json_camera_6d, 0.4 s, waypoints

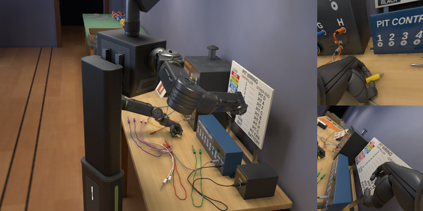R 326 51 1478, 7 73 68, 37 -66 66, 13, tips 14 21 91, 14 58 92, 6 37 62, -8 34 56, -18 33 50. L 114 184 1988, 29 96 0, -76 23 -60, 3, tips 14 -27 90, 15 -47 92, 5 -37 57, -8 -35 50, -18 -34 46. Base. Camera 994, 5 -91 -42
{"right": {"position": [0.326, 0.051, 1.478], "rotation": [-0.928, -0.202, 0.313, 0.365, -0.658, 0.659], "gripper": 0.013, "thumb": [0.014, 0.021, 0.091], "index": [0.014, 0.058, 0.092], "middle": [0.006, 0.037, 0.062], "ring": [-0.008, 0.034, 0.056], "little": [-0.018, 0.033, 0.050]}, "left": {"position": [0.114, 0.184, 1.988], "rotation": [0.577, -0.175, -0.798, -0.764, 0.231, -0.603], "gripper": 0.003, "thumb": [0.014, -0.027, 0.090], "index": [0.015, -0.047, 0.092], "middle": [0.005, -0.037, 0.057], "ring": [-0.008, -0.035, 0.050], "little": [-0.018, -0.034, 0.046]}, "base": [0.000, 0.000, 0.000]}

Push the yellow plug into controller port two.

{"right": {"position": [0.326, 0.051, 1.478], "rotation": [-0.928, -0.199, 0.315, 0.364, -0.657, 0.660], "gripper": 0.013, "thumb": [0.014, 0.022, 0.091], "index": [0.014, 0.057, 0.092], "middle": [0.005, 0.037, 0.061], "ring": [-0.008, 0.034, 0.055], "little": [-0.018, 0.033, 0.050]}, "left": {"position": [0.113, 0.161, 1.980], "rotation": [0.479, -0.393, -0.785, -0.805, 0.159, -0.571], "gripper": 0.000, "thumb": [0.016, -0.039, 0.084], "index": [0.018, -0.036, 0.085], "middle": [0.005, -0.037, 0.054], "ring": [-0.009, -0.036, 0.048], "little": [-0.018, -0.035, 0.044]}, "base": [0.000, 0.000, 0.000]}
